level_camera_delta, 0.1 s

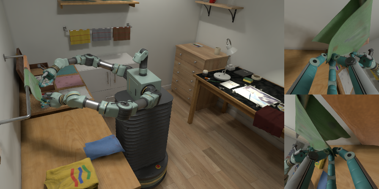R -656 680 1245, -26 29 -92, -11 94 33, 0, tips 0 -7 147, 8 5 149, -6 3 148. L -562 688 1059, -90 29 33, -20 -94 28, 0, tips 0 7 147, 6 -6 149, -6 -1 147. Base. Camera 1822, 2 50 86, 100 -4 0

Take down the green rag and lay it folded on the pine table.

R518486510495506476538t500528481i465479469m532482470 L518486510522494490542t500472481i464523467m534517470 B500500500
